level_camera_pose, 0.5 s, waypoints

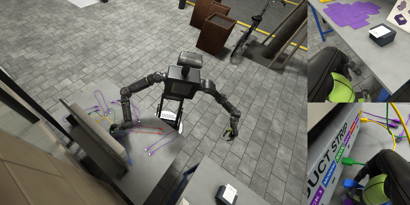R -291 1255 499, -41 80 -44, -72 1 69, 4, tips 17 33 125, 16 59 125, 7 45 62, -10 43 56, -22 42 51. L 713 1131 442, -50 80 -32, -54 -1 84, 18, tips 15 -24 124, 15 -70 125, 6 -44 74, -9 -40 66, -21 -39 59. Base. Camera 1310, 6 82 57, 100 -8 0
R427814375459580456428501569004t500500500i500500500m500500500r500500500l500500500 L678783361450580468446499584018t500500500i500500500m500500500r500500500l500500500 B500500500

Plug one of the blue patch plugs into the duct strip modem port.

R425813372457581460428496569000t501515495i502487495l501499501 L678783361449580468446499584019t500499500r500500499l500499499
